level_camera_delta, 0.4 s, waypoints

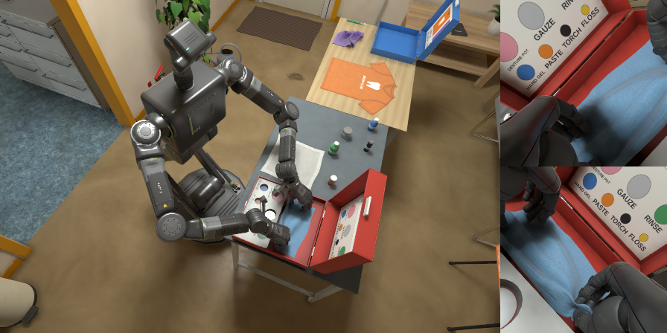R 160 1161 360, 1 100 1, 99 0 -14, 1, tips 16 42 122, 21 57 124, 4 58 124, -13 56 122, -27 58 109. L 258 1166 508, 1 100 0, -81 1 59, 37, tips 15 -19 125, 21 -71 125, 4 -71 125, -12 -72 122, -28 -74 109. Base. Camera 1949, 3 85 52, 100 -3 0

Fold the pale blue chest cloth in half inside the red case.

R500500500500500500499t500502499i500497500m500499500r500499500l500498500 L507497498500500499491t501492499i500503500m500502500r500505500l500506500 B500500500
